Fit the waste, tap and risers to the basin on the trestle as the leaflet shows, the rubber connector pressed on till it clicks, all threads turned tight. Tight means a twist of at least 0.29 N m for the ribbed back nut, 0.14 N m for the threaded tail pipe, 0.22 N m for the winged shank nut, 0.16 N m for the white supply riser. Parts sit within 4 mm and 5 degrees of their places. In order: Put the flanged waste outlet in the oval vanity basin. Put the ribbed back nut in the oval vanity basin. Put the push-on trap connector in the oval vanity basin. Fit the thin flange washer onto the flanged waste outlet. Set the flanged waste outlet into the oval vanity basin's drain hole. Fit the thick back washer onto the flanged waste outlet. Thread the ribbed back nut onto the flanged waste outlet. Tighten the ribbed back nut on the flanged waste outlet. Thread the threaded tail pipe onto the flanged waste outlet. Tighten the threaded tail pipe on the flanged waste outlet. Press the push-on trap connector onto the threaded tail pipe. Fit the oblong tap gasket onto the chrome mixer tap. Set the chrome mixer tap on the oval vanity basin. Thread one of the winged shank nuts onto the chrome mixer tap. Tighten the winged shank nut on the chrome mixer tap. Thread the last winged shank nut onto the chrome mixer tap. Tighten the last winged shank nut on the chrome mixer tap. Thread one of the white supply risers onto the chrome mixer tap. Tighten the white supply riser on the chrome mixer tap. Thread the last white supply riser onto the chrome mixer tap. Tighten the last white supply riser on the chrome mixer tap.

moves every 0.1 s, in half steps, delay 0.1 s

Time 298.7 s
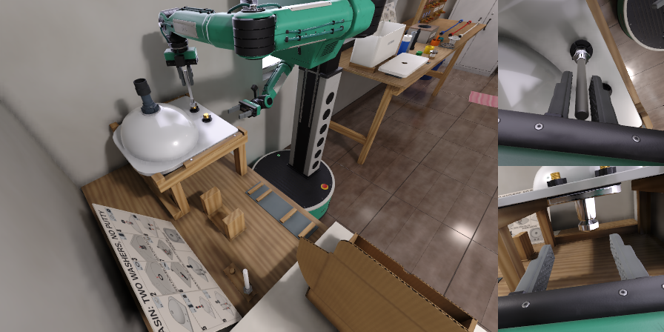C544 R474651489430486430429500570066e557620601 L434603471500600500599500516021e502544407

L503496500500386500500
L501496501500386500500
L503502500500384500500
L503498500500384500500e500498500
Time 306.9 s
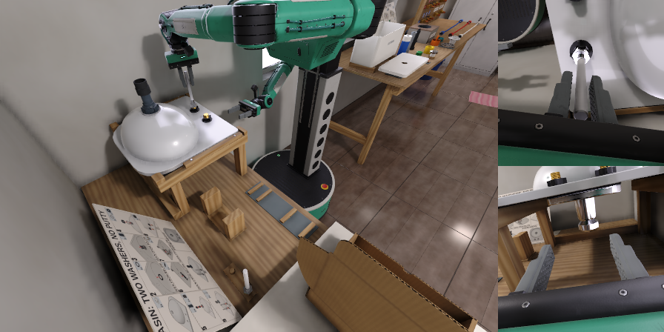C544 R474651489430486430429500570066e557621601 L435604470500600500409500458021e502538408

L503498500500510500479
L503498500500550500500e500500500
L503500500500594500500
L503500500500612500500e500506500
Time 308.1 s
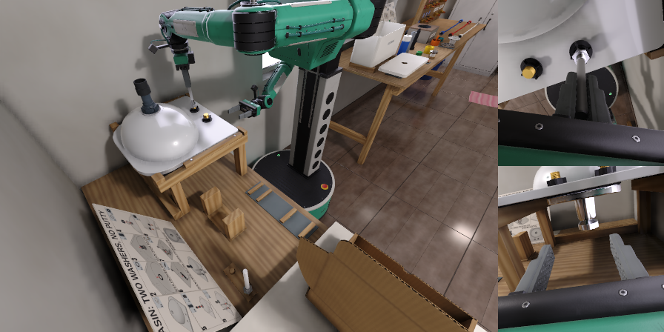C544 R474651489430486430429500570066e557621601 L434604470499600500493500600011e502542407

Re499500499 L506500500500616500500
L506500500499616499500
L504500498499616499500
L504500498500616500500
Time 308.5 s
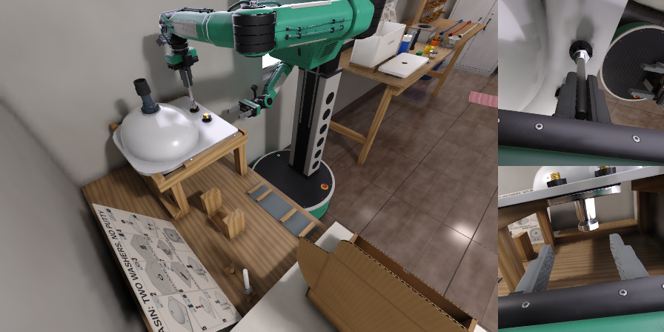C544 R474651489430486430429500570066e557621601 L434604471500600500573500568011e502543407

L504500498500614500500e500504500
L504500498500614500500
L504498498500616500500
L504498498500616500500e500502500
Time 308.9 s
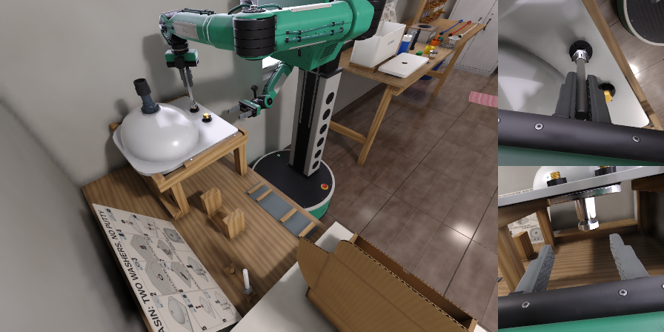C544 R474651489430486430429500570066e557621601 L435605471500600500599500487011e503544407

Re497496497 L504498498500614500500
L503498500500614500500
L503498500500616500500
L503498500500616500500
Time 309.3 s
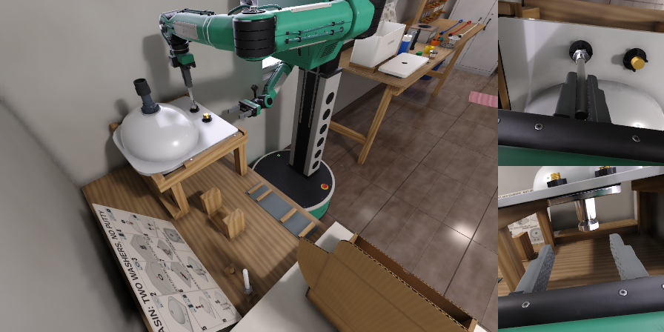C544 R474651489430486430429500570066e557621601 L435605471500600500552500415011e502545407

L503498500500606500500e500504500
L503498500500566500500
L503498500500522500500
hold
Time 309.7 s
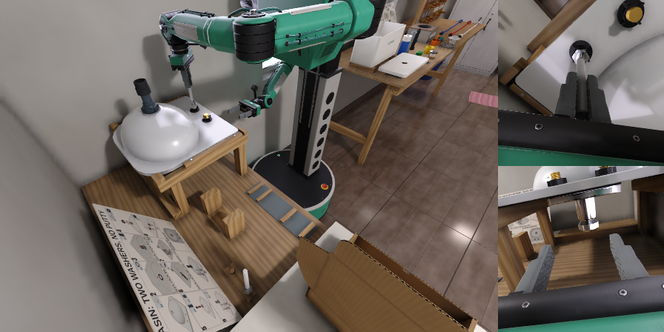C544 R474651489430486430429500570066e557621601 L435605470500600500482500402011e502546407

L503498500500500500500
L503498500500492500510
L503498500500452500500
L503498500500410500500e500498500
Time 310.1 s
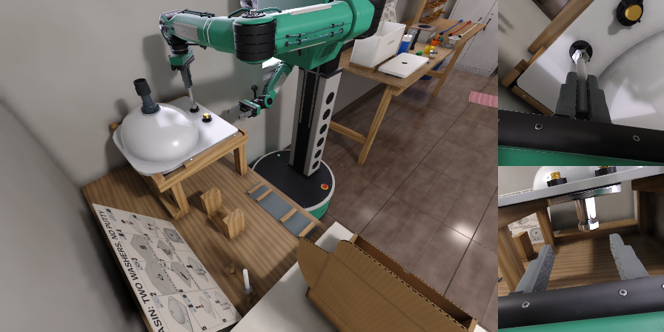C544 R474651489430486430429500570066e557621601 L435605470500600500483500401012e503546407

L503500500500394500500
L503498500500390500500e499496501
L503498500500388500500
L503498500500390500500e497496503
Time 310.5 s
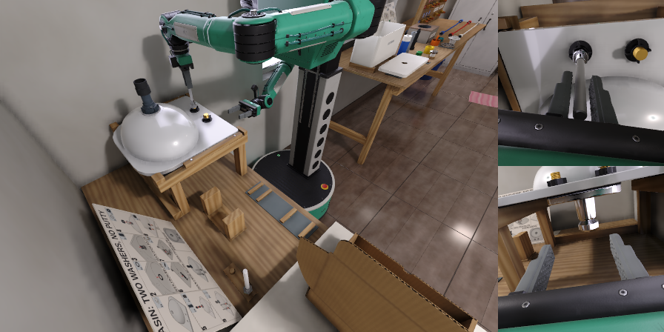C544 R474651489430486430429500570066e557620601 L435605470500600500556500417021e503546407

L503498500500390500500
L501498501500388500500e497496503
Re500502500 L503498500500390500500
L503498500499390499500e500492503
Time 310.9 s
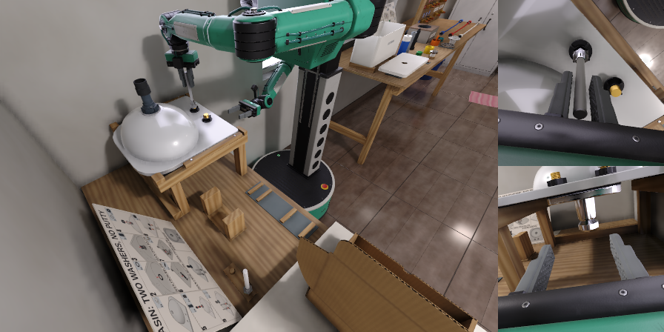C544 R474651489430486430429500570066e557620601 L435605470500600500599500488021e503545407

Re503504500 L503498500499390499500
L501496501500388500500
L503498500499388501500
L504502498500390500500
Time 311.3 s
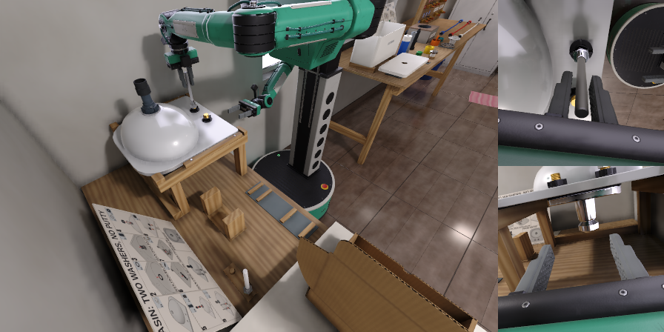C544 R474650489430486430429500570066e557620601 L435604470500600500574500567021e502542407

L503498500500390500500
L503498500500388500500e499498501
L503496503500390500500
L503498503500390500500e501490501
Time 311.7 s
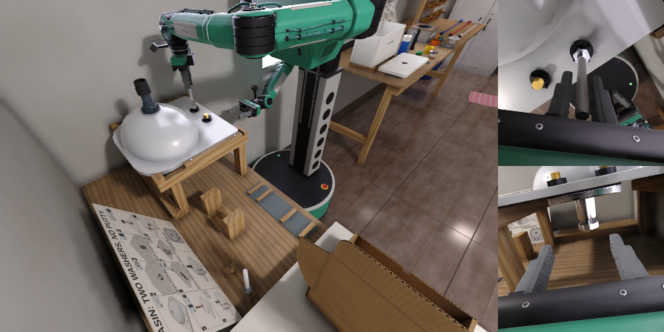C544 R474651489430486430429500570066e557620601 L435605470500600500498500600021e502543407

Re500504500 L503500500500388500500
L501496499500390500500
L501496499499390501500
L503500500499388501500
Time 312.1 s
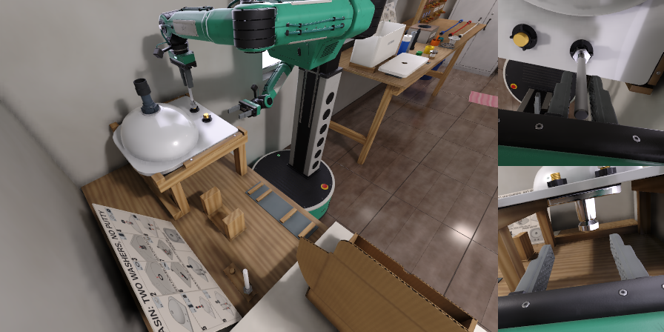C544 R474651489430486430429500570066e557621601 L435605470500600500423500564021e502540408

L503498500500390500500
L503498500500398500500e501490501
L503498500500436500500
hold
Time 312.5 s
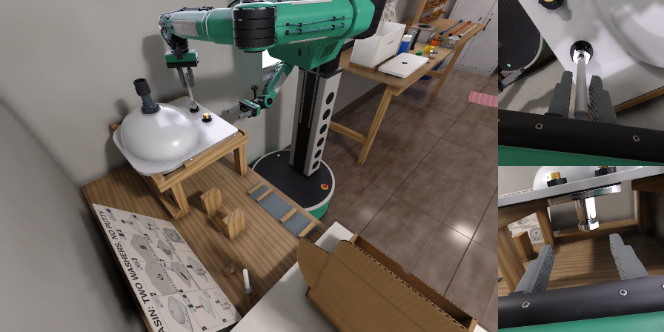C544 R474651489430486430429500570066e557621601 L435605470500600500401500486021e502539408

hold
hold
L503498500501548501479
L504498501501598501500
